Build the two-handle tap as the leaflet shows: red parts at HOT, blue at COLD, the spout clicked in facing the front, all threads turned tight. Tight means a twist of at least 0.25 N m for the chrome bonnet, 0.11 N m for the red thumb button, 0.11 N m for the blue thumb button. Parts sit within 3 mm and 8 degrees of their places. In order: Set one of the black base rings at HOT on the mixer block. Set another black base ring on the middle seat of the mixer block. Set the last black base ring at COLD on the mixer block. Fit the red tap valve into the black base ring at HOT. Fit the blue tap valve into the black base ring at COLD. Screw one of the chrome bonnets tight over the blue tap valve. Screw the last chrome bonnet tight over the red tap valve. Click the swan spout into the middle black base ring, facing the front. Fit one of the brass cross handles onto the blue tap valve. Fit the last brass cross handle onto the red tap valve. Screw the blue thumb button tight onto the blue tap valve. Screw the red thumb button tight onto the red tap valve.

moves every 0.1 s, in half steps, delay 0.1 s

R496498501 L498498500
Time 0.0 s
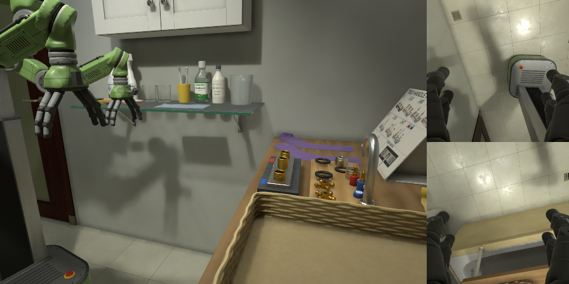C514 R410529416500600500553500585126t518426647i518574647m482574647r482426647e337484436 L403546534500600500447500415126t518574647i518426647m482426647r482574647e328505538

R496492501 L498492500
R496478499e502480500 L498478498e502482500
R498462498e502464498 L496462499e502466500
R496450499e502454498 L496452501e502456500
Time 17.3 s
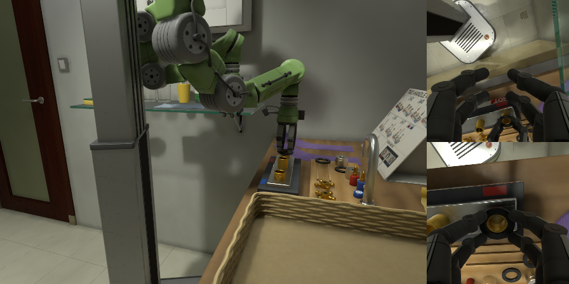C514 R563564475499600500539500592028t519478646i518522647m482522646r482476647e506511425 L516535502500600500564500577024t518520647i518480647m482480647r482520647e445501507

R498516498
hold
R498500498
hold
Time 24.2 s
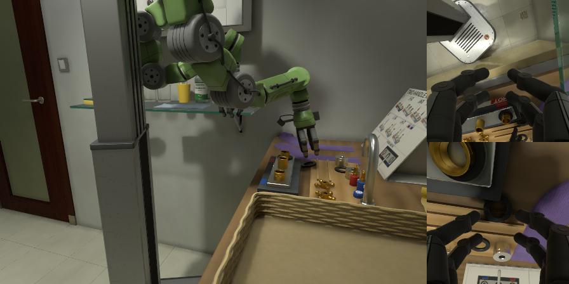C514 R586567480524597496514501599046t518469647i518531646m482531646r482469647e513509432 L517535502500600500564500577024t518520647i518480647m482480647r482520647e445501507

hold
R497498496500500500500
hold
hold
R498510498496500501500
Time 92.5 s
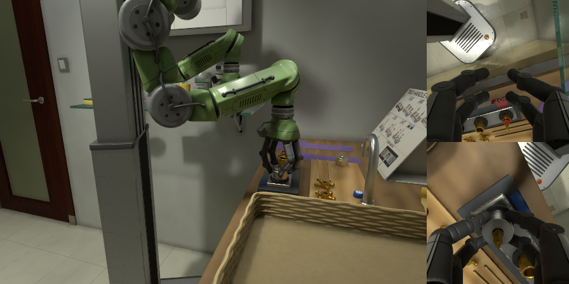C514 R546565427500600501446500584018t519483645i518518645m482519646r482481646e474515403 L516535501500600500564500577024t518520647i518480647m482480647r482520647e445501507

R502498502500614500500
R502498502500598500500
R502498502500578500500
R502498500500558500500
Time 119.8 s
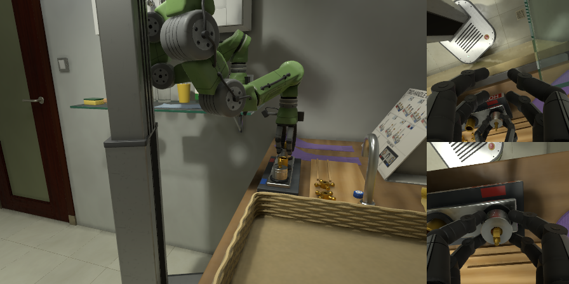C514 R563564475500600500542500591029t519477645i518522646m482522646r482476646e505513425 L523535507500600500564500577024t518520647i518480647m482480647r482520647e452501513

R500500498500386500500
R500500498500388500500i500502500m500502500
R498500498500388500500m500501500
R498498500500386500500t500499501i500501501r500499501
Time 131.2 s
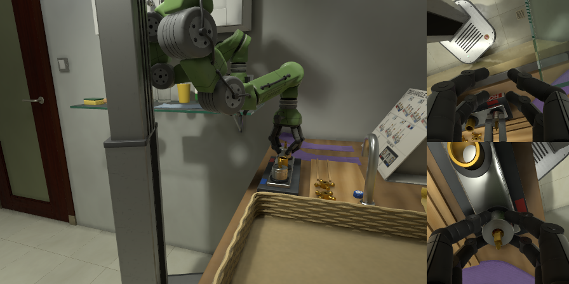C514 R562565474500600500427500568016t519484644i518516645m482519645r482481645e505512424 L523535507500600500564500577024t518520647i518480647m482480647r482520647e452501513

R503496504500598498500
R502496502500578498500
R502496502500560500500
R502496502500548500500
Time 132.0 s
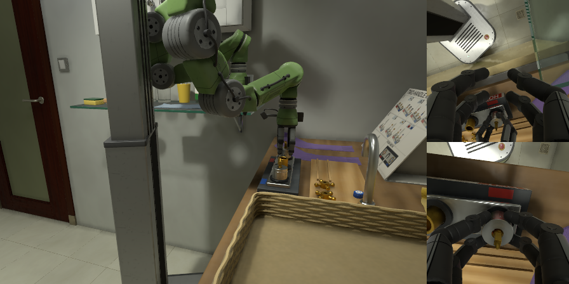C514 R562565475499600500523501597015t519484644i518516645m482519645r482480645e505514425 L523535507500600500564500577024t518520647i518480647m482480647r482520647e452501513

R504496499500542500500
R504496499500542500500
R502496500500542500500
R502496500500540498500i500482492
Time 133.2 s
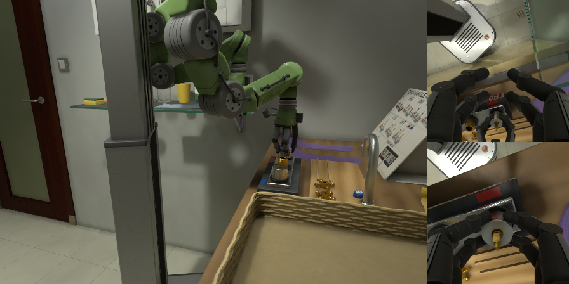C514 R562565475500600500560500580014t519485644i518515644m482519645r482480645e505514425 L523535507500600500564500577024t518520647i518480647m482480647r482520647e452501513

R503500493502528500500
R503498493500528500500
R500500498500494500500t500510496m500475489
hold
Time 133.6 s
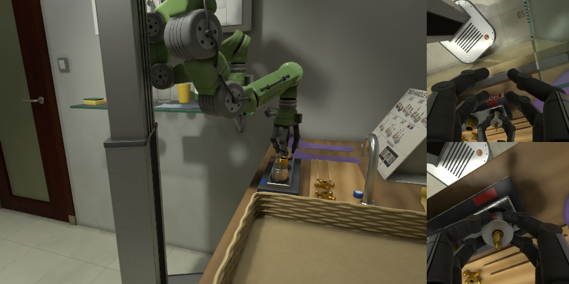C514 R562565475500600500571500570013t519485644i518514644m482520645r482480645e505515425 L523535507500600500564500577024t518520647i518480647m482480647r482520647e452501513

hold
hold
hold
R501500496500510500500
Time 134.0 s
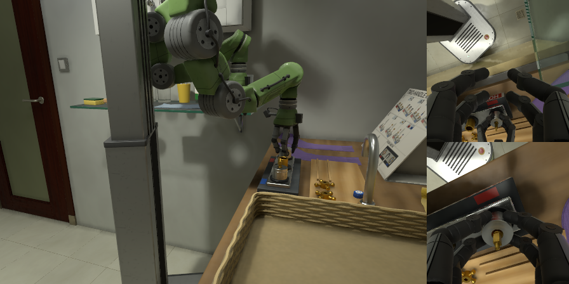C514 R562565475500600501566500575013t519485644i518514644m482520645r482479645e505515425 L523535507500600500564500577024t518520647i518480647m482480647r482520647e452501513

R503500493500518500500
R503500493498522498500
R505500493498522498500
R505500493500516500500i500485493
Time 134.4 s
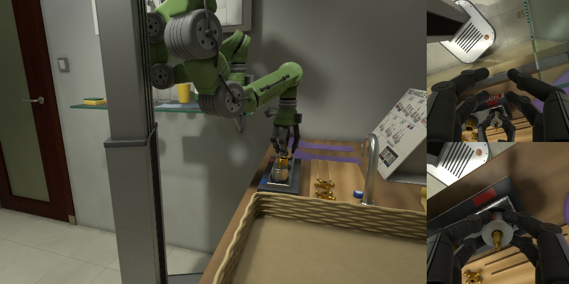C514 R562565475500600500573500568012t519485644i518514644m482520645r482479645e505515425 L523535507500600500564500577024t518520647i518480647m482480647r482520647e452501513

hold
hold
hold
R502500498500500500500
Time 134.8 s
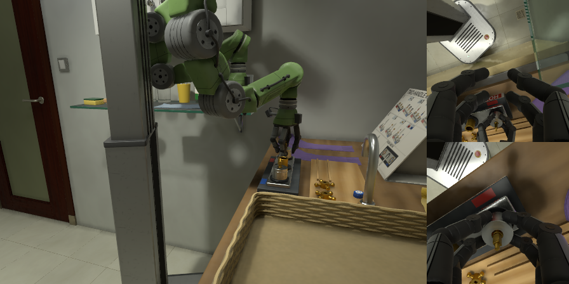C514 R562565475499600500575500566012t519485644i518513644m482520645r482479645e506515425 L523535507500600500564500577024t518520647i518480647m482480647r482520647e452501513

hold
hold
hold
R500500498500500500500
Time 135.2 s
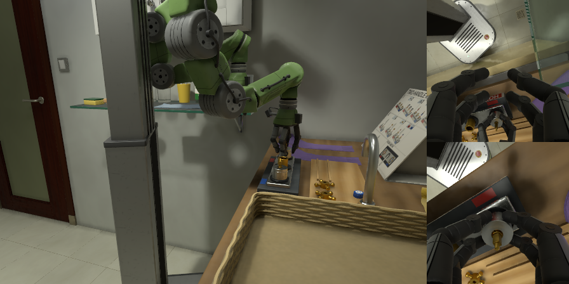C514 R562565475499600500574500567012t519485644i518514644m482520645r482479645e506515425 L523535507500600500564500577024t518520647i518480647m482480647r482520647e452501513

hold
hold
hold
R500500498500500500500
hold
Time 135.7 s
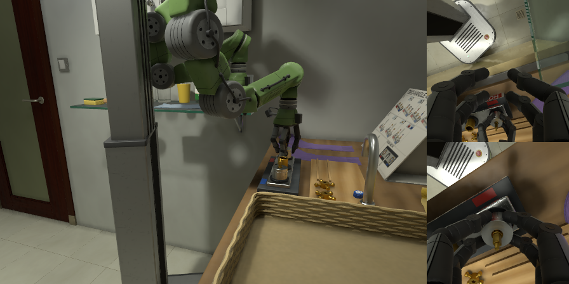C514 R562565475499600500573500568012t519485644i518514644m482520645r482479645e506515425 L523535507500600500564500577024t518520647i518480647m482480647r482520647e452501513

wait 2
Rt499507497i501488495m501479492r501521492
Rt500503499i500495499m500492498r500508498
Rt500499500i500501500m500501500r500500501
Rt500499500i500501500r500499500
Rt500498500i500502500m500501500r500499500
Rt500498500i500502500m500501500r500499499
Rt500497500i500503500m500503500r500498500
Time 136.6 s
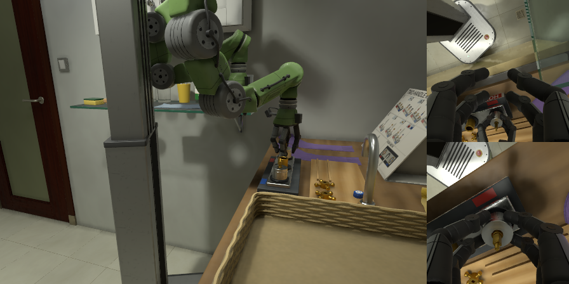C514 R562565475499600500573501568016t519483644i518516645m482522646r482476646e506515425 L523535507500600500564500577024t518520647i518480647m482480647r482520647e452501513

Rt500497500i500503500r500498500
Rm500501500r500498500
Rt499500500m500499500r500500499
Rt499498500i500504500m500499500r500501500
Rt499496501i500505501m500500501
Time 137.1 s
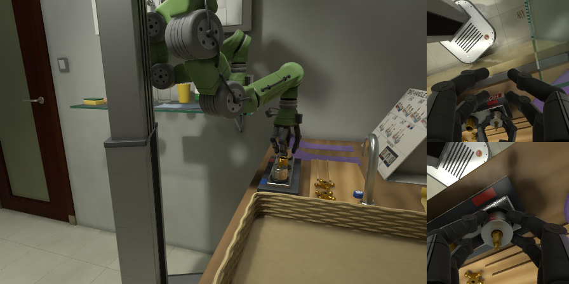C514 R562565475499600500573501568024t519480645i518519645m482524646r482474646e506515425 L523535507500600500564500577024t518520647i518480647m482480647r482520647e452501513

Rt500496502i500505501m500501501r500500501
Rt500497502m500502501
Rt500498501i500502501r500499501
R498496498
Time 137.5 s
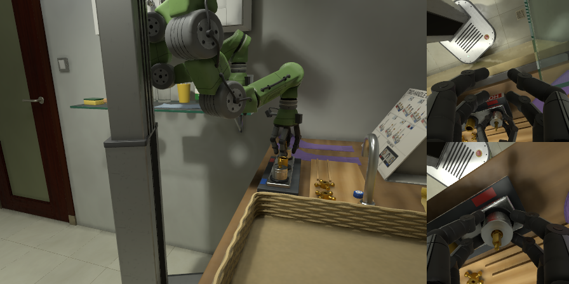C514 R562565475499600500573501568033t519475646i518525646m482525647r482475646e506515425 L523535507500600500564500577024t518520647i518480647m482480647r482520647e452501513

R501480496
R505462491
R513442481502492500500
R525428469500480500500
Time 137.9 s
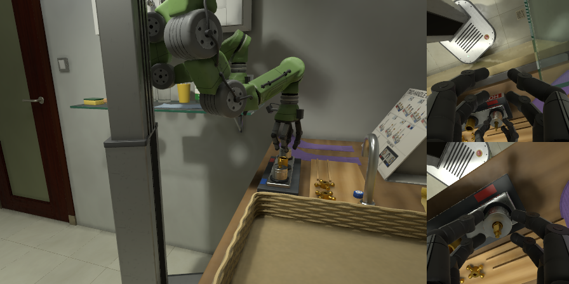C514 R563560474499600501573500569035t519474647i518526647m482526647r482474647e506514425 L523535507500600500564500577024t518520647i518480647m482480647r482520647e452501513

R542426448500460500500
R557432431500442500500e525452493
R567438419498426500500e528436489
R572442414498414498500e532432488
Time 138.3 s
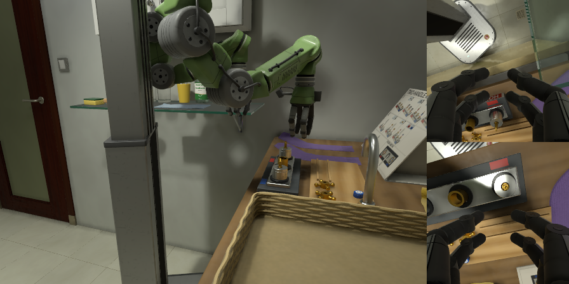C514 R571546465499600501552499585035t519474647i518526647m482526647r482474647e510507424 L523535507500600500564500577024t518520647i518480647m482480647r482520647e452501513

R572448412500408498500
R572452414500404498500
R574454412498402498500
R574454412498402498500
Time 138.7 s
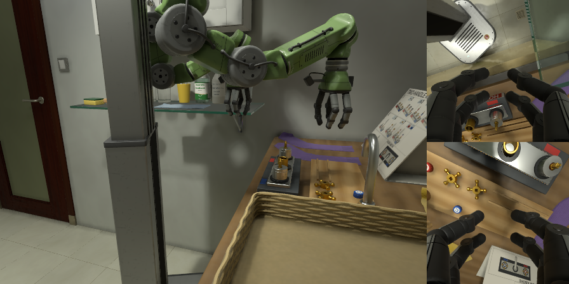C514 R589534444499600501480499598035t519474647i518526647m482526647r482474647e518494421 L523535507500600500564500577024t518520647i518480647m482480647r482520647e452501513

R574456412498404498500
R572456414500408498500
R567456419500418498500
R562460426500430498500
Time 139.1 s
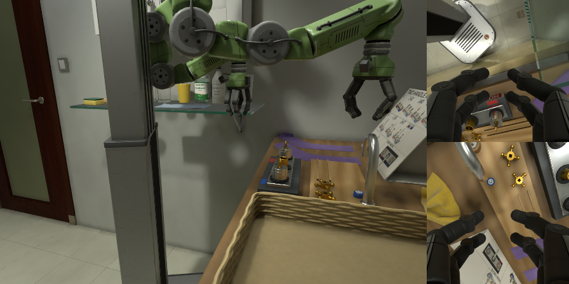C514 R605525426499600501422499563035t519474647i518526647m482526647r482474647e530482417 L523535507500600500564500577024t518520647i518480647m482480647r482520647e452501513

R547470443500450498500
R531478460498470498500
R515486479498486498500
R503494493
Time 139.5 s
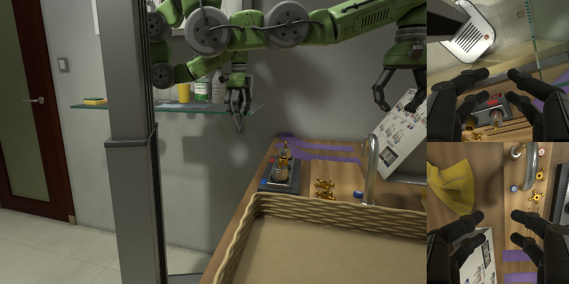C514 R615519414499600500406499535035t519474647i518526647m482526647r482474647e539473413 L524535507500600500564500577024t518520647i518480647m482480647r482520647e452501513

hold
hold
hold
hold
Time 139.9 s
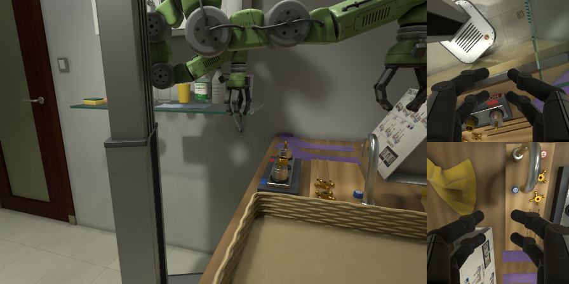C514 R615519414499600500406500535035t519474647i518526647m482526647r482474647e540473413 L523535507500600500564500577024t518520647i518480647m482480647r482520647e452501513

B497498500
B487493500
B474485500
R489494494 B462478501
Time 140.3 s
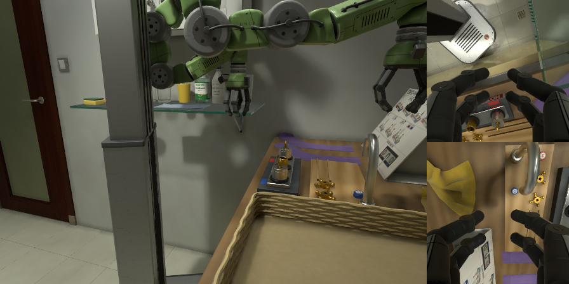C514 R613519413499600499406499535035t519474647i518526647m482526647r482474647e538473412 L522536506499600500564501577024t518520647i518480647m482480647r482520647e450501512

B457475501
R486494488502500498500 B459476500
R497500496 B467481500
B481489500
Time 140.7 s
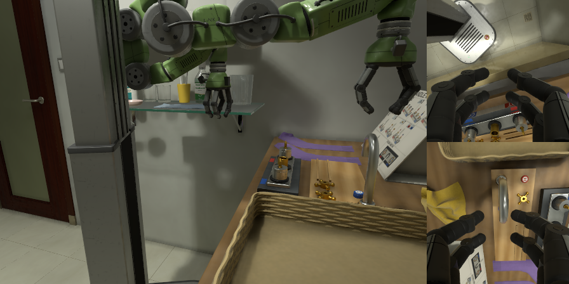C514 R593518399500600500406500535035t519474647i518526647m482526647r482474647e522473400 L502535492501600501564499577024t518520647i518480647m482480647r482520647e433500501

hold
hold
hold
hold
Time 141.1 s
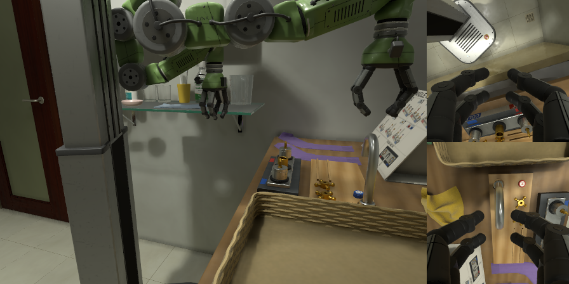C514 R594519399499600500406500534035t519474647i518526647m482526647r482474647e518473397 L502536492500600500564500577024t518520647i518480647m482480647r482520647e430501496

hold
hold
hold
hold
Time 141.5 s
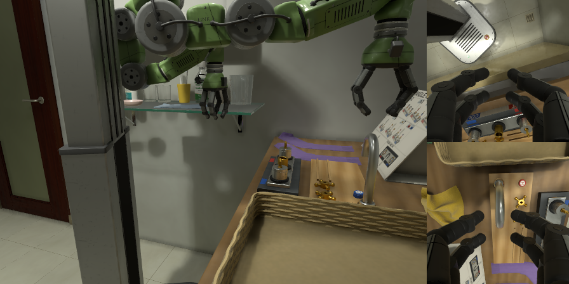C514 R592518399500600500406500534035t519474647i518526647m482526647r482474647e518473397 L500535491500600500564500577024t518520647i518480647m482480647r482520647e429501497

hold
hold
R498510502
R492522501
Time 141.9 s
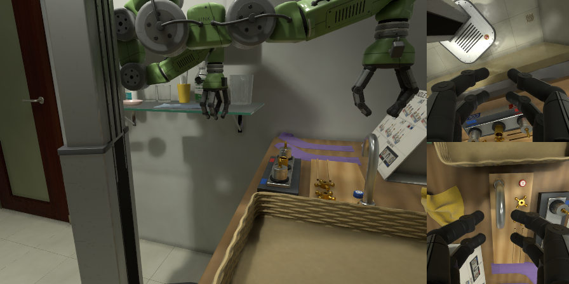C514 R593519399500600500406500534035t519474647i518526647m482526647r482474647e518473397 L502536492500600500564500577024t518520647i518480647m482480647r482520647e430501497

R488530500
R489528498
R494520499
hold
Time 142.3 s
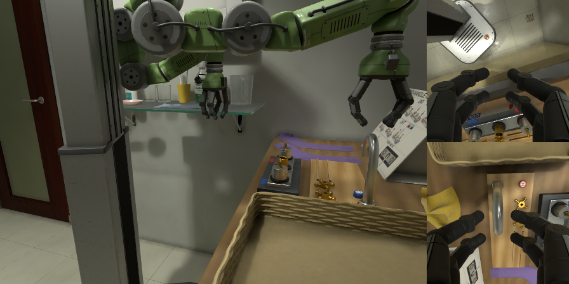C514 R592525399500600500406500534035t519474647i518526647m482526647r482474647e517477397 L501535491500600500564500577024t518520647i518480647m482480647r482520647e429501497

hold
hold
hold
hold
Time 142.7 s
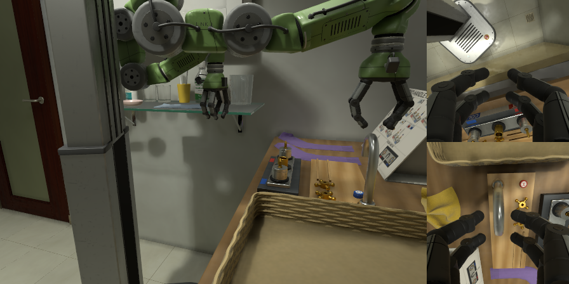C514 R592526399500600500406500534035t519474647i518526647m482526647r482474647e517477397 L501535491500600500564500577024t518520647i518480647m482480647r482520647e430501497

R496500499
R494502499
hold
hold
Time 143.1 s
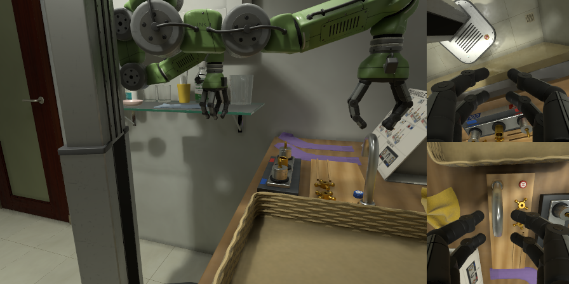C514 R591526399500600500406500534035t519474647i518526647m482526647r482474647e516478397 L501535491500600500564500577024t518520647i518480647m482480647r482520647e430501497

R500516502
R501534504502500500500
R501540504
R500534500
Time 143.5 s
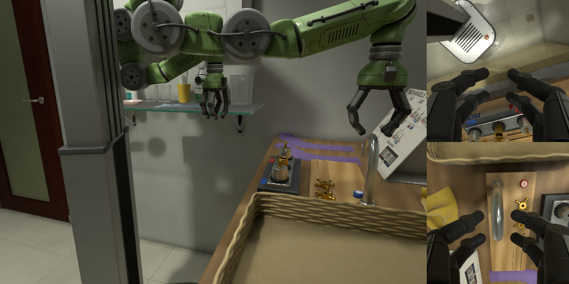C514 R592531399499600501406499534035t519474647i518526647m482526647r482474647e516480397 L501535491500600500564500577024t518520647i518480647m482480647r482520647e430501497

R498520500
hold
hold
hold
hold
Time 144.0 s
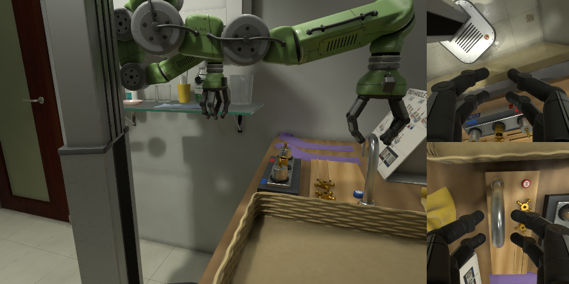C514 R592535400500600501406500534035t519474647i518526647m482526647r482474647e516482397 L501535491500600500564500577024t518520647i518480647m482480647r482520647e430501497

hold
R500500500
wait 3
Rt500505500i500495500m500495500r500506500
hold
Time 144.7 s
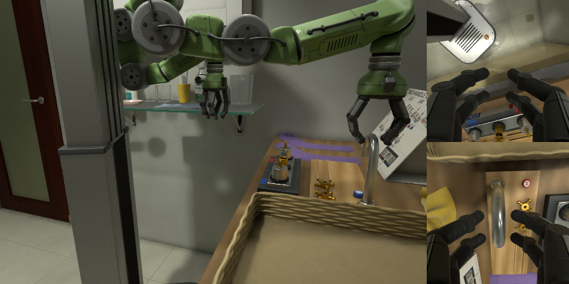C514 R592535400500600501406500534035t519474647i518525647m482526647r482474647e516482397 L501535491500600500564500577024t518520647i518480647m482480647r482520647e430501497

Rt500505500i500495500m500495500r500506500
Rt500505500i500495500m500495500r500506500
Rt500505500i500495500m500495500r500506500
Rt500505500i500495500m500495500r500506500
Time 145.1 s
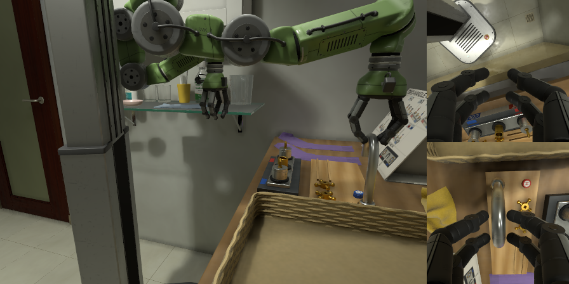C514 R592535400500600501406500534021t519482647i518519647m482519647r482482647e516482397 L501535491500600500564500577024t518520647i518480647m482480647r482520647e430501497

Rt500505500i500495500m500495500r500506500
Rt500501500i500498499m500498499r500503499
Rt500512495i500481492m500480492r500520491
Rt500524487i500465480m500464480r500535479
Rt500531480i500457470m500456469r500544468
Rt500530481i500458471m500457470r500543469
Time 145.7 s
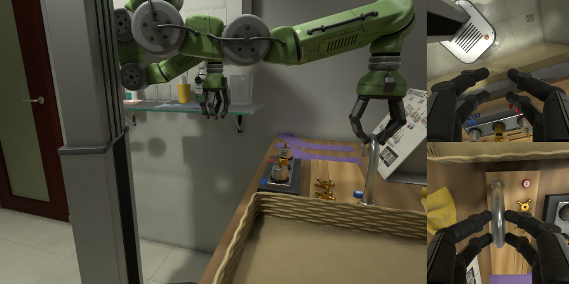C514 R592535400500600501406500535013t519486646i518515646m482516647r482486647e516482397 L501535491500600500564500577024t518520647i518480647m482480647r482520647e430501497

Rt500529482r500543470
R498496500
hold
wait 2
R498482500500500498500
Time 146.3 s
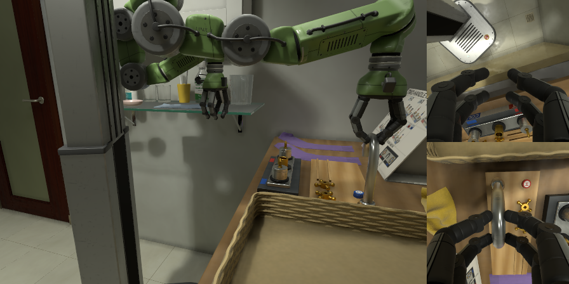C514 R592535399500600500406499534012t519487645i518515646m482515646r482486646e516482397 L501535491500600500564500577024t518520647i518480647m482480647r482520647e430501497

R498464500
R498454500
R496452501
R491446508500498500500
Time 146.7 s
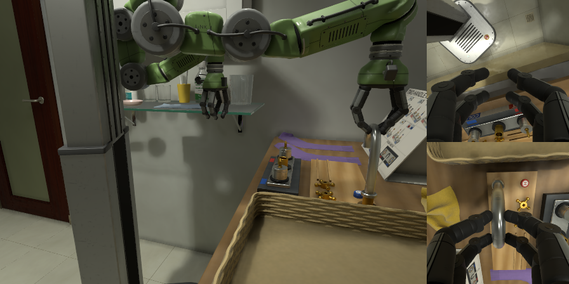C514 R592528399500600500406500534012t519487645i518515646m482515646r482486646e516480397 L501535491500600500564500577024t518520647i518480647m482480647r482520647e430501497

R485442519500492500500
R470448540500476500500
R452460563500456500500
R438474584500436500500
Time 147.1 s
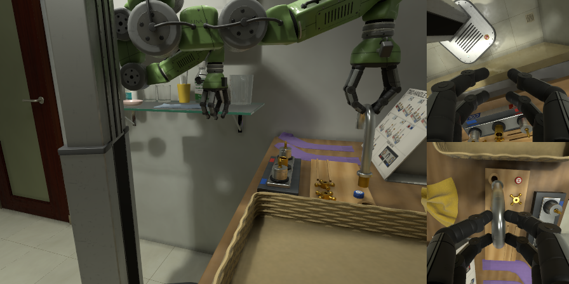C514 R588517405501600501403501523012t519487645i518515646m482515646r482486646e514474399 L501535491500600500564500577024t518520647i518480647m482480647r482520647e430501497

R428484598498420502500e451500531
R425494603498412502500e455514530
R425500603500408502500e458520528
R424504601500408502500e460520525 Le502498500
